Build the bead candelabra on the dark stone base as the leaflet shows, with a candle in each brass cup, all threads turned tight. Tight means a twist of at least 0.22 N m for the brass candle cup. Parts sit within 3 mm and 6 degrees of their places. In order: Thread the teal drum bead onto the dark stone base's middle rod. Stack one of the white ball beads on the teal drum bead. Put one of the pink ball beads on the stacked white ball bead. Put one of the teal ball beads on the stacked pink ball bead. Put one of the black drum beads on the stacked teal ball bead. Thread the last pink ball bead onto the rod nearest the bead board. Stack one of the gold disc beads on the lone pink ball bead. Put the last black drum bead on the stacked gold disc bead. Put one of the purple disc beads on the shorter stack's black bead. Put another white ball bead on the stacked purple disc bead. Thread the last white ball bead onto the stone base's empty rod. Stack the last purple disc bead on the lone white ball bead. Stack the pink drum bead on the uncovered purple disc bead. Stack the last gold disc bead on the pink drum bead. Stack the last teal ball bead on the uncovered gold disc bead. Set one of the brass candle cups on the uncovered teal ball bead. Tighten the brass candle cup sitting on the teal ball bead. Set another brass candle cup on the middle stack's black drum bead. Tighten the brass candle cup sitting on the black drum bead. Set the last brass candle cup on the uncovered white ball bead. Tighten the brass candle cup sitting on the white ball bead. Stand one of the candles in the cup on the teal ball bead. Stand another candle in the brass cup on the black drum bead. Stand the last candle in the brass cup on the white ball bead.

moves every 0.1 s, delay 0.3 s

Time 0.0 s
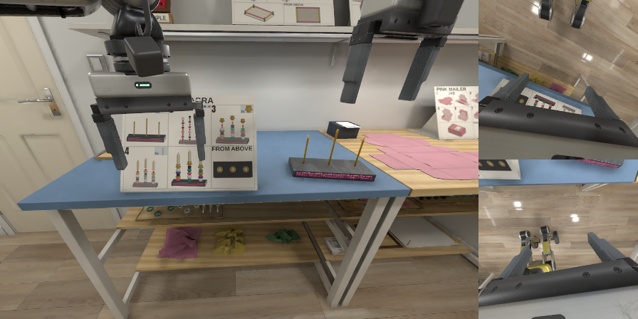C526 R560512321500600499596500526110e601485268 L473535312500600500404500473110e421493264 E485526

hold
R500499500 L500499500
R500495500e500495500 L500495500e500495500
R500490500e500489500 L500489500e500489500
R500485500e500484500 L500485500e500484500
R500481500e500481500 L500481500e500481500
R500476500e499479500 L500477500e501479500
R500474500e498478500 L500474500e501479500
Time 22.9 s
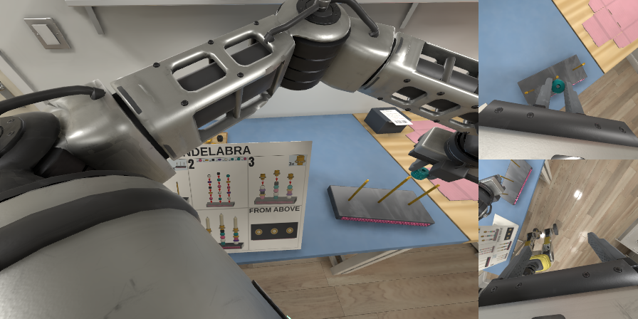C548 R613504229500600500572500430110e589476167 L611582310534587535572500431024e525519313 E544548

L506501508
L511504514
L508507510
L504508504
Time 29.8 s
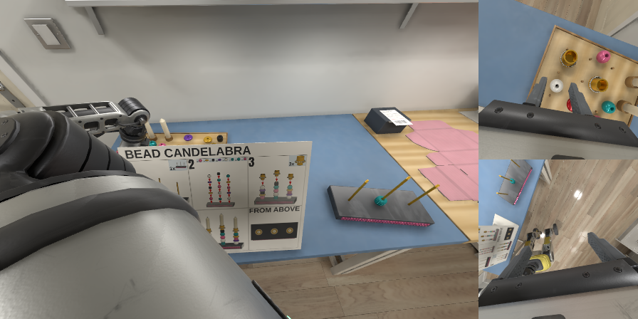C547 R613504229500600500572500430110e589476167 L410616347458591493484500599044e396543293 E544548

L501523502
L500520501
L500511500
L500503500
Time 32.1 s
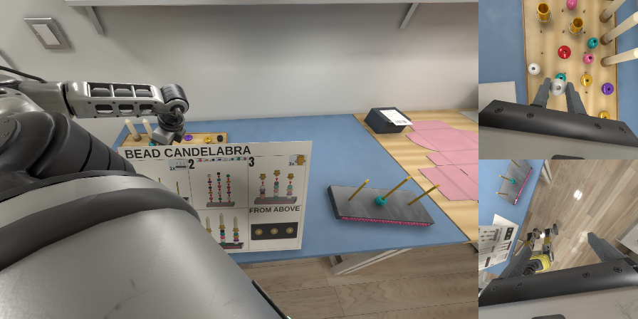C547 R613504229500600500572500430110e589476167 L444606355459590512526499596030e407537314 E544548

L552484512500517499500
L553485510500517499500
L553485508500517500500
L553485506500517500500e539485518
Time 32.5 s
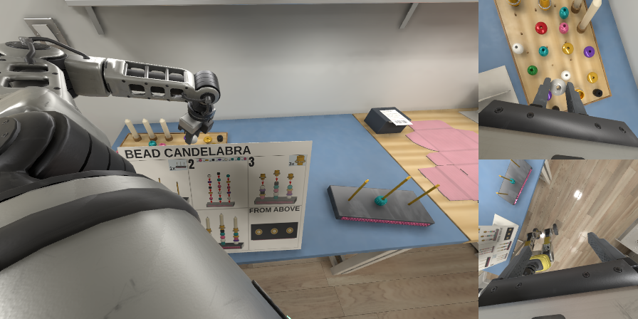C547 R613504229500600500572500430110e589476167 L467598361463590521550501587030e421531328 E544548

L554486503500516500500
L554487500501516499500
L554489497500517499500
L555490495500517500500
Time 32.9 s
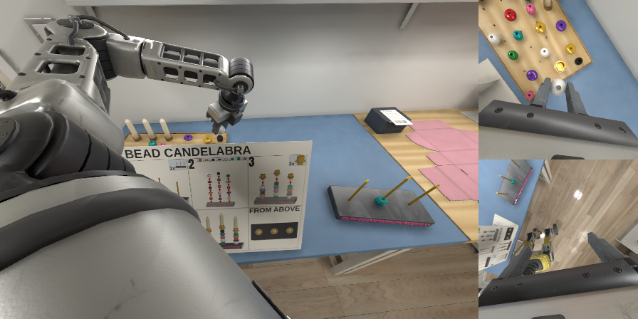C547 R613503229500600500572500430110e589476167 L491591365470591530571501570030e438525338 E544548

L555491491500517500500
L554492488500517499500
L553493486500517499500e541492499
L553494483500516500500
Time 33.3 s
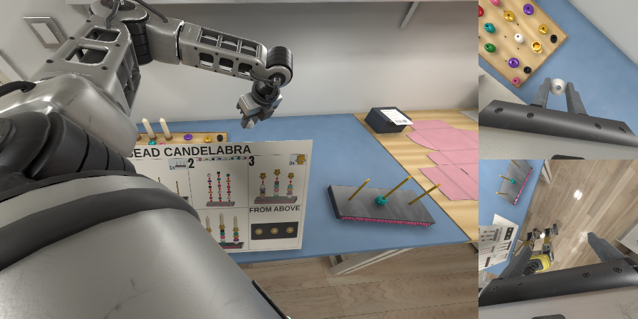C547 R613503229500600500572500430110e589476167 L515586364478590537587501550030e457521343 E544548

L552495480500516500500
L551497477500517499500
L550498475500517499500
L549499473500517500500
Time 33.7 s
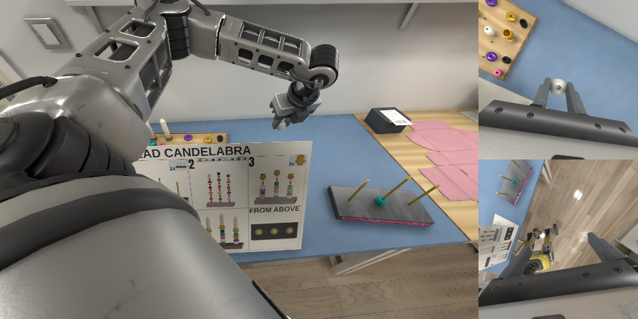C547 R613504229500600500572500430110e589476167 L539583357488591541596501526030e476519342 E544548

L548501471500517500500
L547501469500517499500e535500484
L545502467500517499500e534501482
L544502467500516500500e534502479
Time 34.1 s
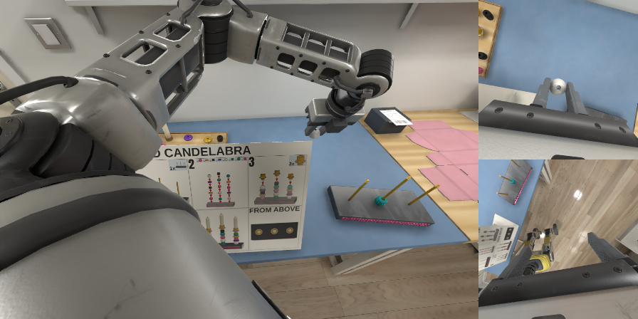C547 R613504229500600500572500430110e589476167 L562582346499591542600501500030e493519338 E544548

L545503467500516500500
L545502466500517499500
L545502465500517499500
L544502467500516499500
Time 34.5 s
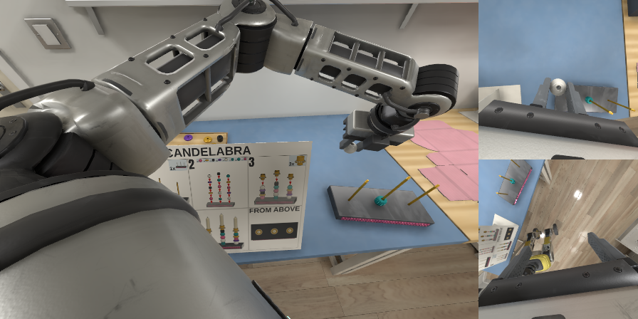C547 R613504229500600500572500430110e589476167 L582583332510591541597501475030e509520329 E544548

L539502470500515499500
L532502476500512500500
L518501487500507500500
L505500496
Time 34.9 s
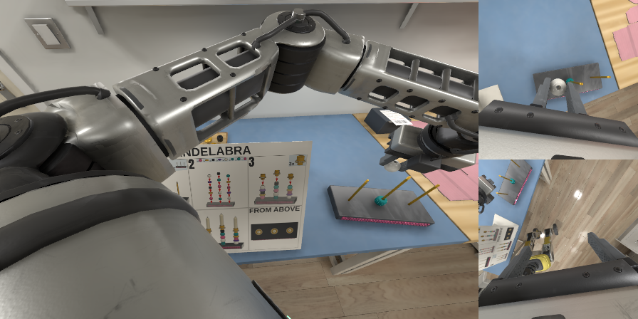C547 R613504229500600500572500430110e589476167 L602584317520591537587501451030e523523317 E544548

hold
hold
L500500500
hold
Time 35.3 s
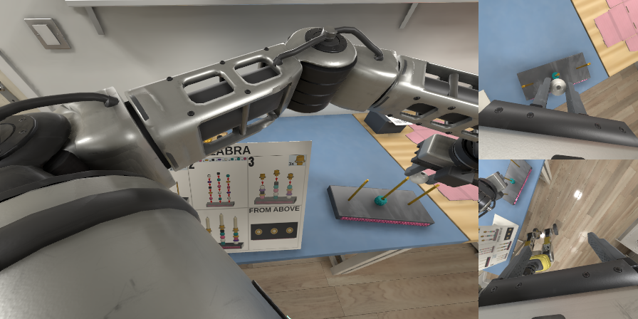C547 R613504229500600500572500430110e589476167 L611585310524591534581501441030e529525310 E544548

L503501504
L509502513
L510505515
L506508509
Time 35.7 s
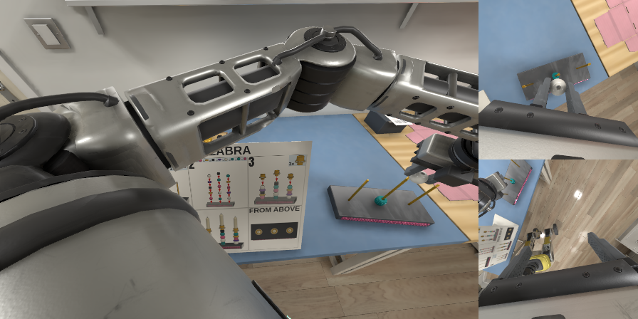C547 R613504229500600500572500430110e589476167 L611585310524591534581500441030e528525310 E544548

L503510503
L501511501
L500518500
L500529500
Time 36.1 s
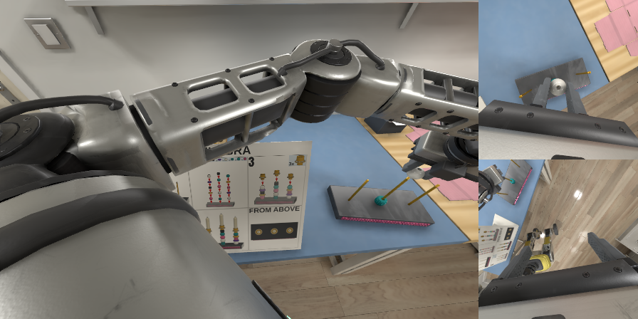C548 R613504229500600500572500430110e589476167 L614587315524591534581500441030e530528307 E544548

L500537500
L500541500
L500540500
L500537500
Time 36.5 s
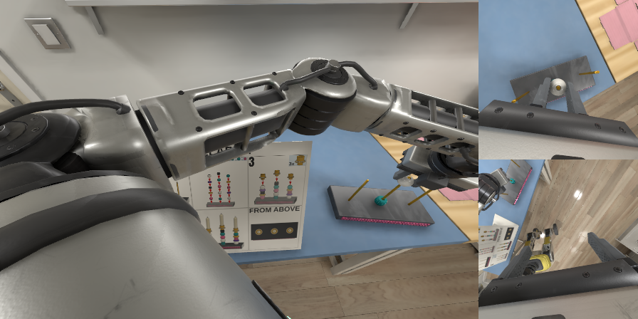C547 R613504229500600500572500430110e589476167 L614598315524591534581500441030e531533306 E544548

L500527499500500499512
L500512500
L500502500
hold
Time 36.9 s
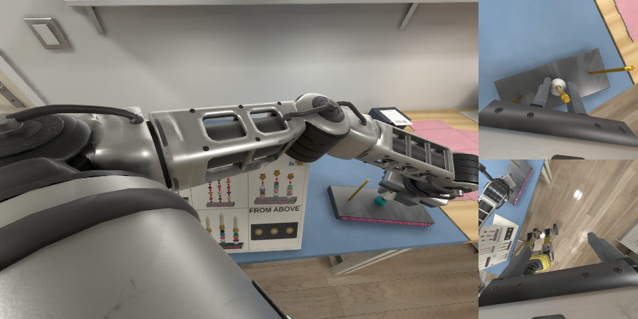C547 R613504229500600500572500430110e589476167 L614615315524591534581500442030e532543302 E544548

hold
hold
L500480500
L499459499
L498449499500499500500
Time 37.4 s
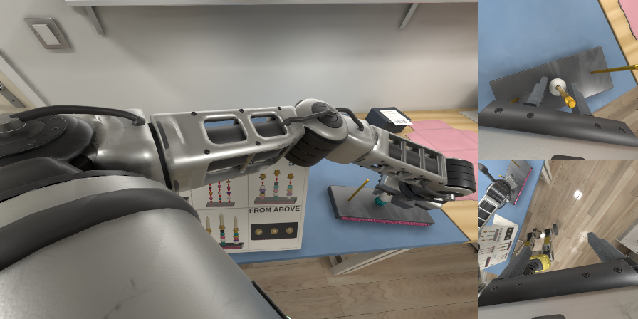C547 R613504229500600500572500430110e589476167 L614616315525591534581500442042e532545302 E544548

L497449499500497501500
L490451504500493501500
L481456511500489500500
L469470520500487500500
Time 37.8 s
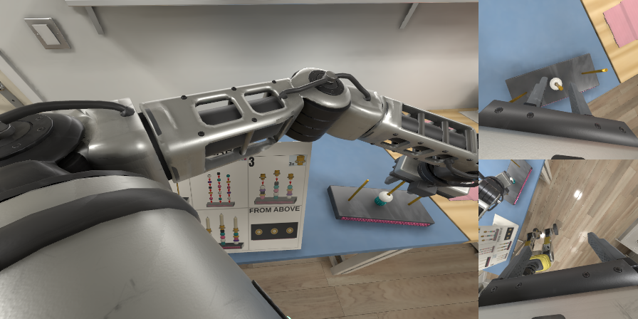C547 R613504229500600500572500430110e589476167 L614599314525591535582500442042e531536306 E544548

L460485526500487500500
L455495530500487500500
L454500531500486501500
L454502531500486501500
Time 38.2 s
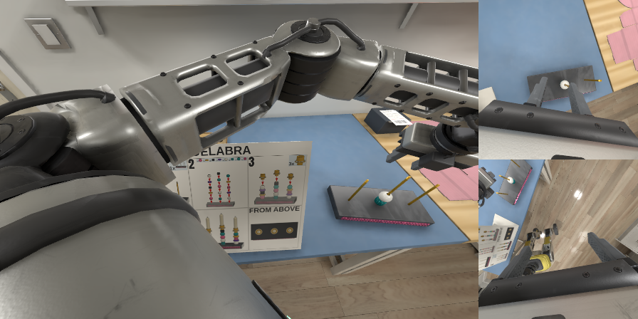C547 R613504229500600500572500430110e589476167 L603582320519590538590500457042e525524314 E544548

L454502531500486500500e464493525
L453503531499486500500e464493522
L453503530499487501503
L452503528500487501500
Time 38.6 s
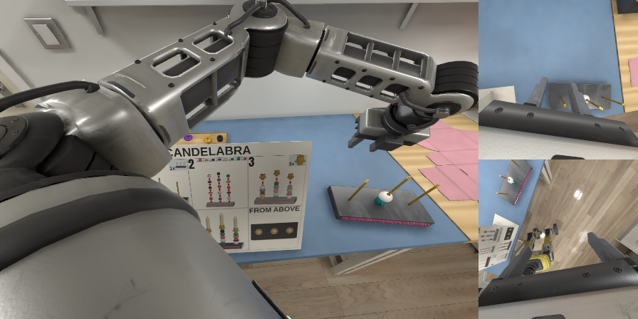C547 R613504229500600500572500430110e589476167 L583582334511590542597500476042e511521328 E544548

L452504526500487501500
L451505524500487501500
L451506523500486500500
L451507522500486500500
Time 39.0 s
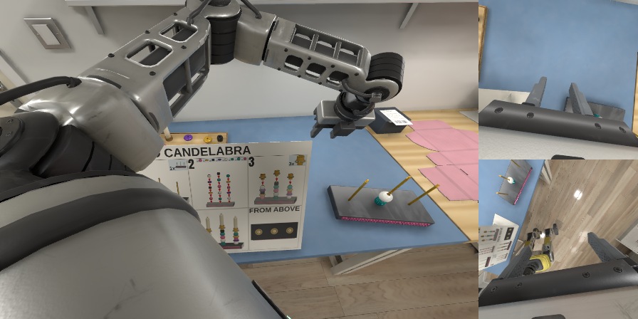C547 R613504229500600500572500430110e589476167 L562583347502591542600500496045e494519337 E544548

L450508520500487501500
L449509517500487501500e460502503
L449511516500487500500e459504501
L449511515500487500500e460505498
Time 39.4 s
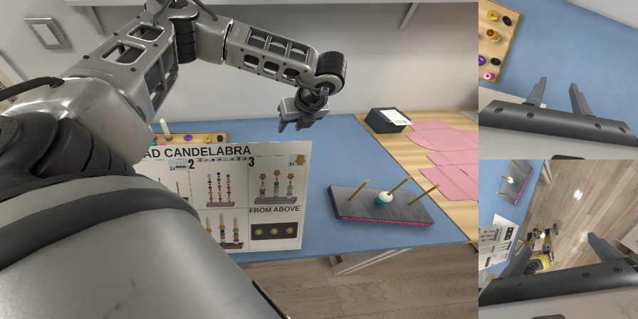C547 R613504229500600500572500430110e589476167 L540586357493591542599500517045e476520342 E544548

L448513513500487501500
L448513511500487501500
L448513510500486500500
L449514509500486500500
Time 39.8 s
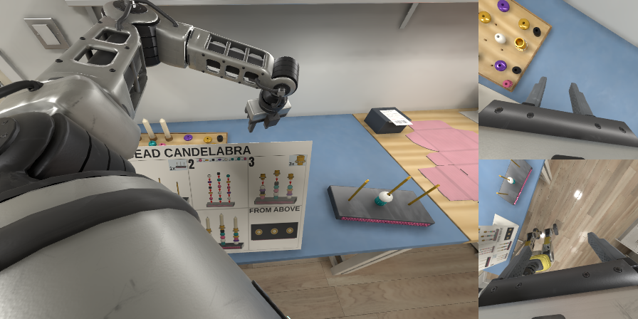C547 R613503229500600500572500430110e589476167 L517590364485591540593500536045e458521343 E544548

L449515508500487500500
L448515508500487500500
L448515508500487501500
L449514508500487501500
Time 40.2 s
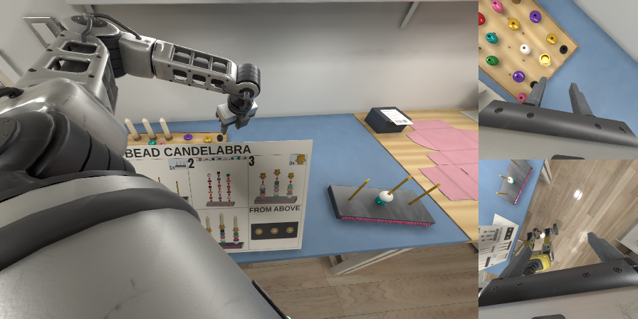C547 R613503229500600500572500430110e589476167 L494596368477591536584500555045e440526339 E544548

L449514509500487500500
L448514509500487500500
L448514508500487500500
L449514508500487500500
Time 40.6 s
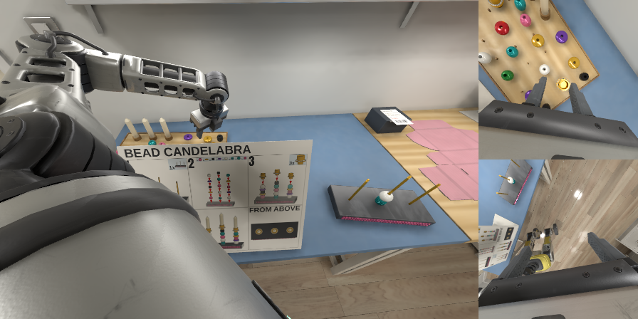C547 R613503229500600500572500430110e589476167 L471603372470591530571500571045e425531331 E544548

L449515508500487501500
L449514508500487501500
L450514508500487500500
L456512507501488500500
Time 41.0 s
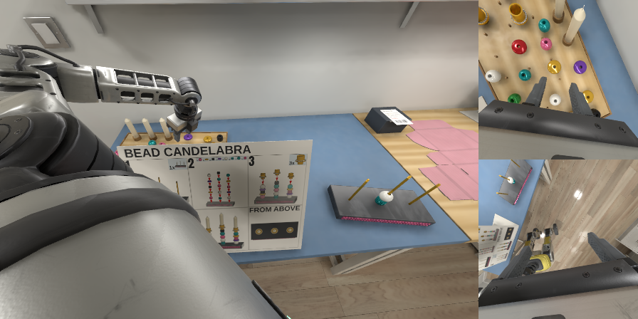C547 R613503229500600500572500430110e589476167 L448609376465591523555500584045e414534323 E544548

L464510505501491500500
L479506503500495500500
hold
hold
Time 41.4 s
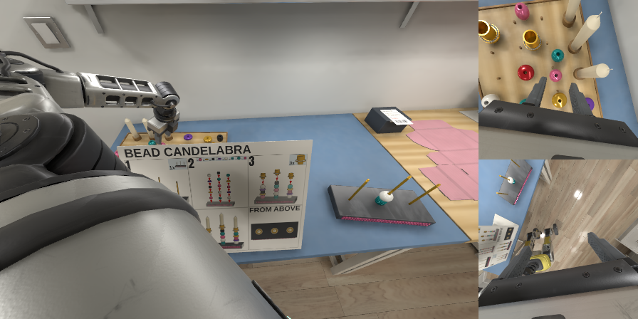C547 R613503229500600500572500430110e589476167 L427615379461591517538500592045e410534318 E544548

hold
hold
hold
L500510500
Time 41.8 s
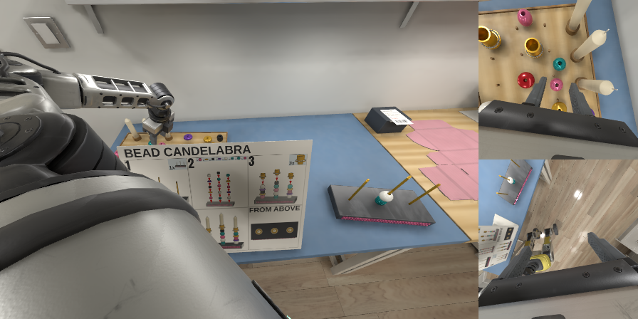C547 R613503229500600500572500430110e589476167 L424616380461591515536500593045e409534318 E544548

L500520500
L500523500
L499520500
L500512500
hold
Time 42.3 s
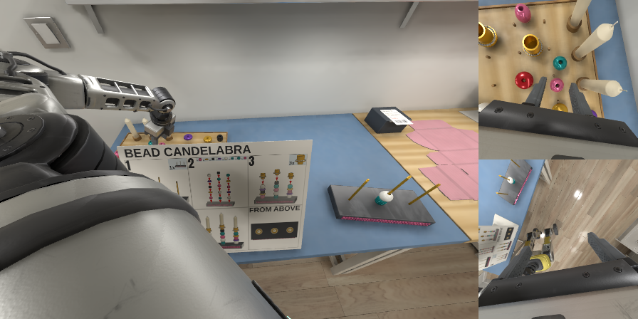C547 R613503229500600500572500430110e589476167 L424620380461591515536500593045e411534319 E544548

hold
L499500499500500500475
hold
L500500500
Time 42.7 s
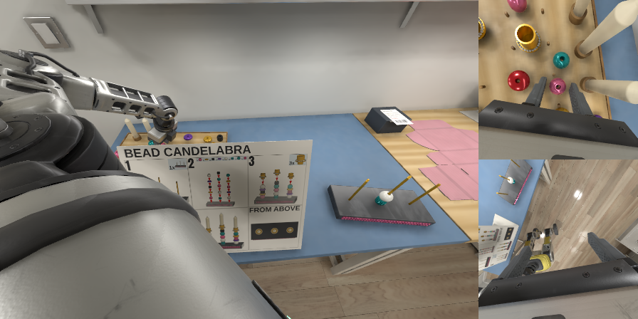C547 R613503229500600500572500430110e589476167 L424626380460591515536500593045e413535322 E544548

hold
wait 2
L504483500500503500500
L510468499500506500500
L523469495500509500500
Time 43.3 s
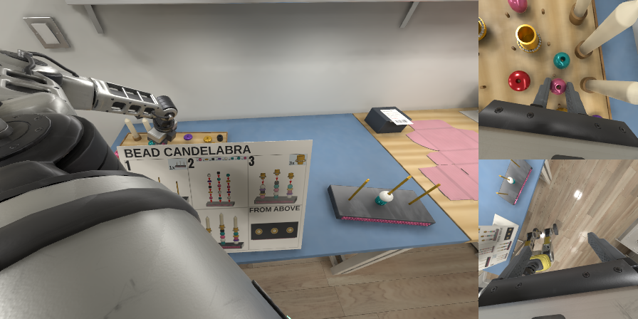C547 R613503229500600500572500430110e589476167 L424626380460591515536500593030e413535322 E544548

L538477492500512500500
L547482492500514501500
L551484491500514500500
L551485490500513500500
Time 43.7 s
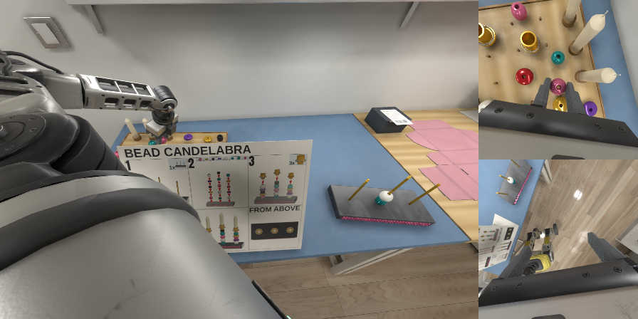C547 R613503229500600500572500430110e589476167 L429616379462591519544500590030e410534318 E544548

L551485490499514500500
L552485490499514500500
L552485490500514500500e521495519
L551485490500514500500e525494521
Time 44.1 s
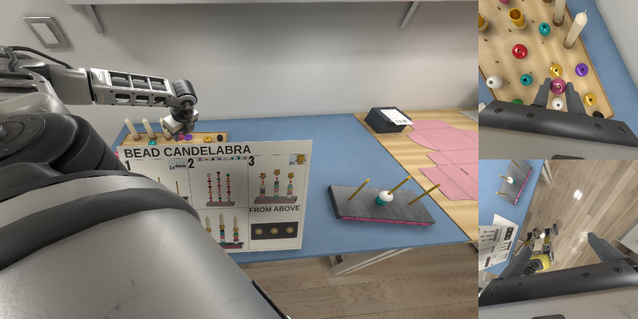C547 R613503229500600500572500430110e589476167 L451608374466590527562500579030e413534322 E544548

L551485489500513500500e527494520
L551485489500513500500e530495518
L552485490500514499500e532492517
L552485490499514499500e535493517
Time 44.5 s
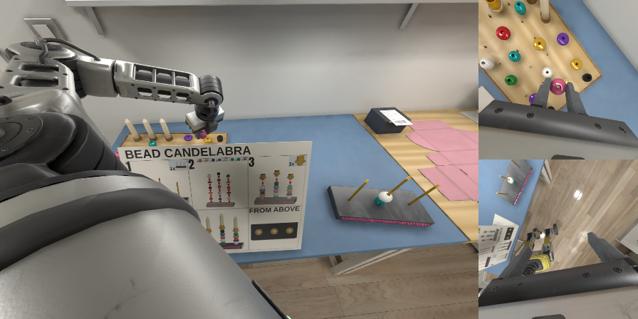C547 R613504229500600500572500430110e589476167 L474602370473590533577500563030e423533330 E544548

L551485489499514500500e538494515
L551486489500514500500e538492513
L552484490500514500500
L552484489500514500500
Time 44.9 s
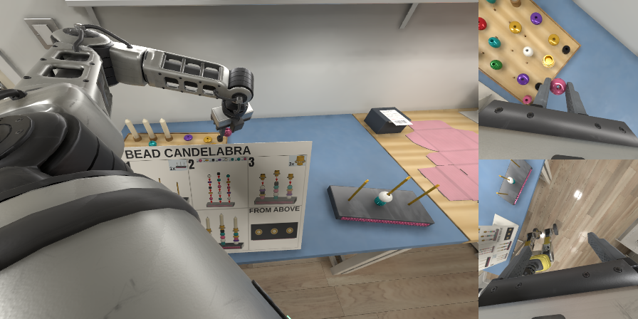C548 R613504229500600500572500430110e589477167 L497595365481591538589500546030e437530338 E544548

L551485488500514499500
L551486487500514499500
L551487485500514500500e540491500
L551488483500514500500e541490497
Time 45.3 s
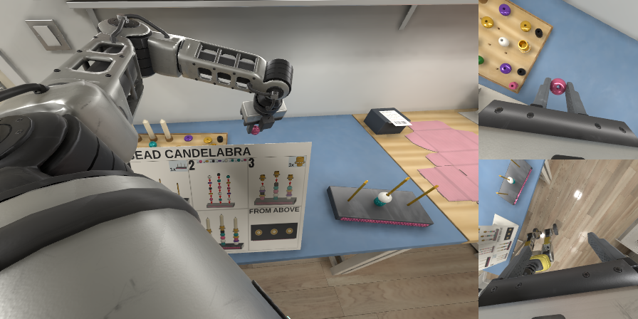C547 R613505229500600500572500430110e589477167 L520589360488591541597501526030e455527343 E544548

L550488481500514500500
L550489479500514499500
L549491477500514499500
L548493475500514500500
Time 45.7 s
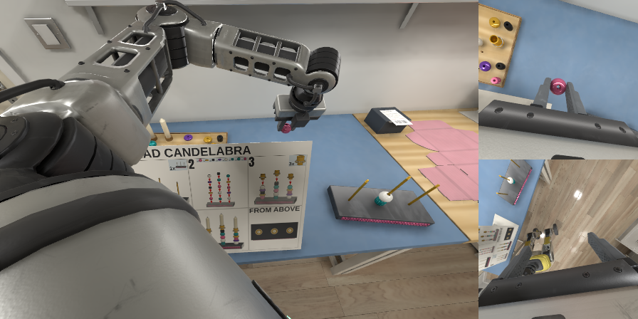C548 R613504229500600500571500430110e589476167 L543582353498591542600501504030e474522343 E544548

L548494473500514500500
L547495471500514499500
L545496470500514499500
L544497468500514499500
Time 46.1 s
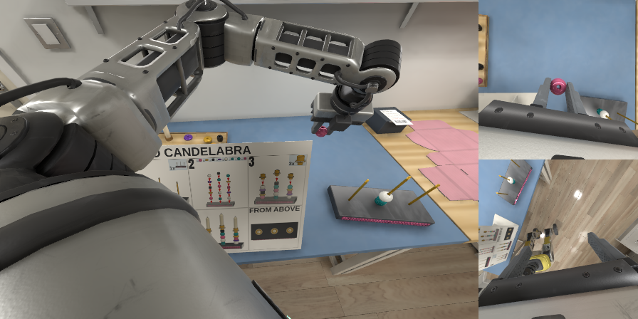C547 R613503229500600500572500430110e589476167 L565578343507591542598501483030e492521339 E544548

L544497467500514500500e534498476
L544497467500514500500
L543498467500513499500
L540503469500511499500
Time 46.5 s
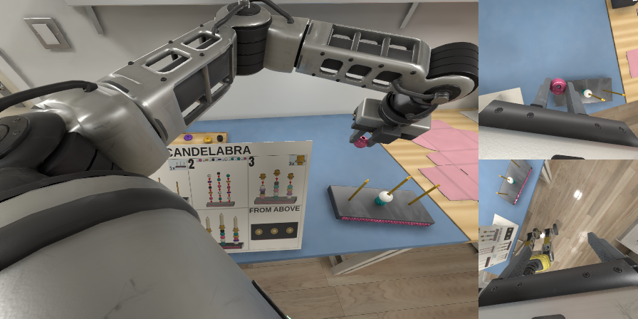C547 R613503229500600499572500430110e589476167 L585576329516591539592500462030e508521330 E544548

L536510474501508499500
L524519483500504499500
L511525492
L504517498
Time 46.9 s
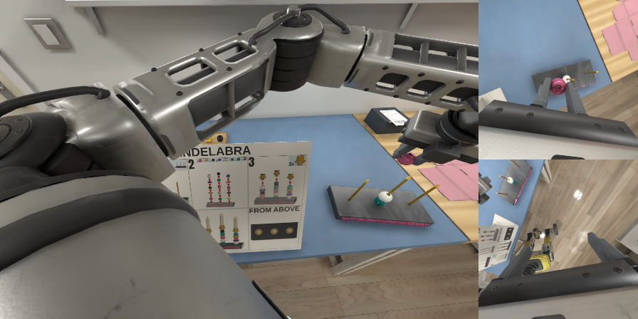C547 R613504229500600500572500430110e589476167 L604576315523591535583501445030e523523317 E544548

L501506500
hold
L499500500
hold
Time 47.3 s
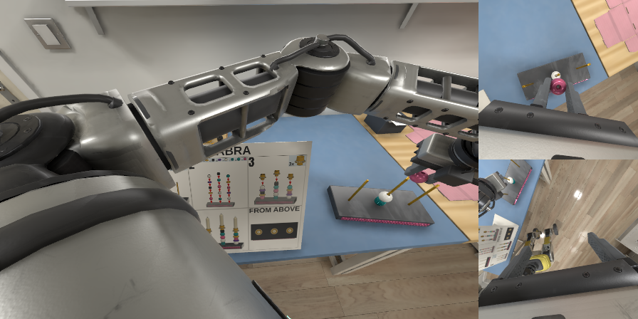C548 R613504229500600500572500430110e589476167 L611585310525591534581500442030e528528310 E544548

L501500502
L506501509
L510504515
L507507512
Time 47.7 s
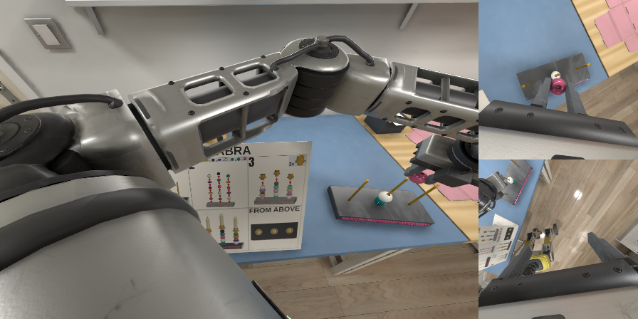C547 R613504229500600500572500430110e589476167 L611585310525591534581500442030e528528311 E544548

L503510505501501500500
L501513501
L500517500
L500528500
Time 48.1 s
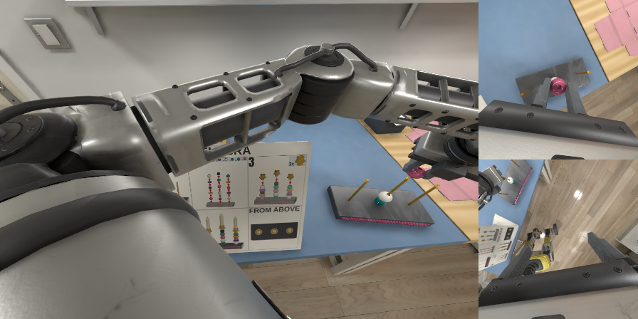C547 R613504229500600500572500430110e589476167 L614587314524591534581500442030e530530308 E544548

L499538500
L500540500
L500535500500500500513
L500521500
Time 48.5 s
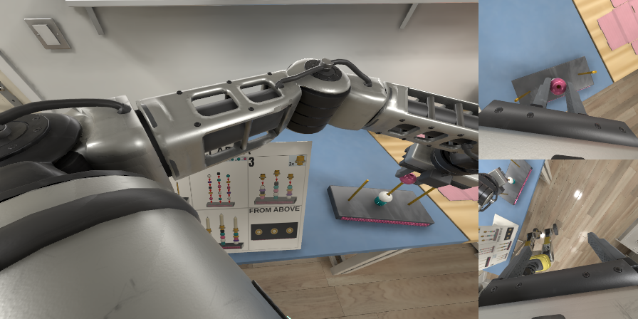C547 R613504229500600500572500430110e589476167 L614595315525591534581500441030e530535307 E544548

hold
hold
hold
hold
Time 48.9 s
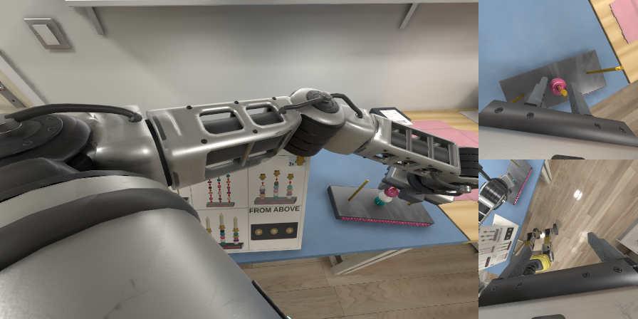C547 R613504229500600500572500430110e589476167 L614610315524591535581501441043e531543304 E544548

L500480500
L499459500
L497450500500498500500
L494451502
L484461509500497500500
